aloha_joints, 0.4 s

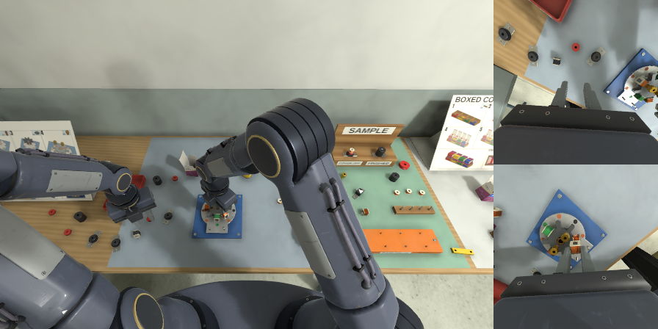R joints -47 61 -14 93 -6 40 89, 408 84 901, 0 -1 -100, -71 -70 0, 18. L joints 29 25 11 122 -44 35 46, 357 313 921, 0 -1 -100, 46 -89 1, 31. Torso joints 585. Base. Head 0 52. Camera 48 2 1591, 61 0 -79, 0 -100 0
[0.502, 0.432, 0.200, 2.134, -0.768, 0.605, 0.799, 0.28, -0.820, 1.064, -0.238, 1.618, -0.102, 0.701, 1.555, 0.16, 0.585, 0.000, 0.000, 0.000, 0.001, 0.908]

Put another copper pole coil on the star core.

[0.669, 0.495, 0.166, 2.080, -0.822, 0.532, 0.577, 0.28, -0.911, 1.213, -0.210, 1.468, -0.063, 0.726, 1.651, 0.09, 0.584, 0.000, 0.000, 0.000, 0.000, 0.908]
